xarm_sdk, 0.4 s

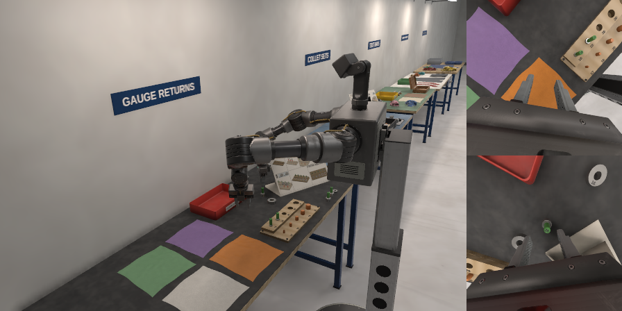R 620 -261 95, 0 0 -100, 52 -85 0, 51. L 503 232 213, 12 -33 -94, -94 -35 0, 42. Base. Camera -165 1491 985, 46 -82 -34, -88 -47 -5
right.set_servo_cartesian([619.7, -260.6, 95.1, -179.9, 0.2, 31.2])
right.set_gripper_position(395)
left.set_servo_cartesian([502.6, 232.5, 213.1, -179.9, -20.4, -69.6])
left.set_gripper_position(326)
base.move(0.0, 0.0, 0.0)

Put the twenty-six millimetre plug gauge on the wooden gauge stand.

right.set_servo_cartesian([619.9, -261.0, 89.4, -180.0, 0.2, 31.0])
right.set_gripper_position(372)
left.set_servo_cartesian([502.6, 232.7, 213.0, -179.9, -20.4, -69.6])
